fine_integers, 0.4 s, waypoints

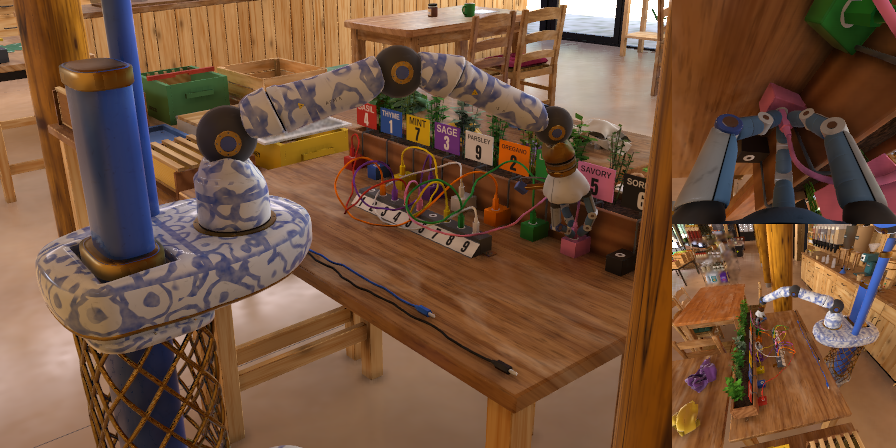R 693 -305 875, 32 -4 -95, 95 3 32, 6, tips 0 -11 143, 8 8 145, -10 5 146. Base. Camera -529 -1229 1505, 52 77 -38, 82 -57 -4
69269,-30460,87521,20074,20515,2861,638,0,-1116,14311,802,774,14490,-1010,496,14615,0,0,0

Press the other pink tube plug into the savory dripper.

69252,-30453,87731,20065,20496,2889,1150,0,-1398,14314,1058,965,14498,-1282,688,14625,17,-7,0
